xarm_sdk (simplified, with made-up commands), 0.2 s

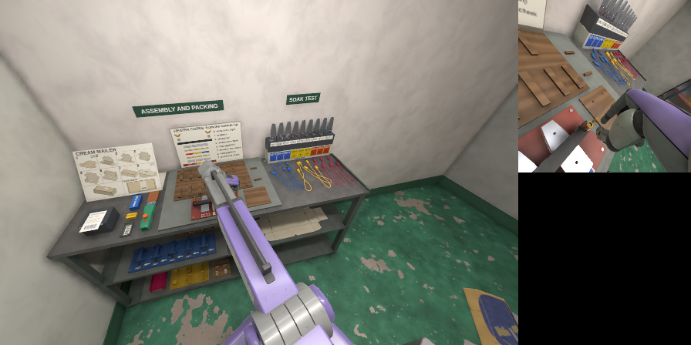R 662 -257 913, 0 0 -100, -20 -98 0, 0, tips 15 42 121, 16 65 122, 6 35 81, -8 29 72, -18 31 64. Base. Camera 21 113 1618, 59 -52 -62, -66 -75 0
arm.set_servo_cartesian([661.6, -257.0, 913.3, 179.8, 0.2, -11.5])
arm.set_gripper_position(0)
arm.move_thumb(15.3, 42.3, 121.1)
arm.move_index(15.8, 65.0, 122.2)
arm.move_middle(6.2, 35.1, 81.1)
arm.move_ring(-8.3, 29.5, 71.7)
arm.move_little(-17.5, 31.4, 64.0)
base.move(0.0, 0.0, 0.0)

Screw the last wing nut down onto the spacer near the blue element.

arm.set_servo_cartesian([661.5, -257.0, 913.4, 179.8, 0.1, -11.5])
arm.move_thumb(14.3, 43.3, 121.1)
arm.move_index(15.8, 67.6, 122.7)
arm.move_middle(6.2, 34.0, 80.5)
arm.move_ring(-8.3, 29.5, 69.8)
arm.move_little(-17.0, 31.6, 64.7)
base.move(0.1, 0.0, 0.0)
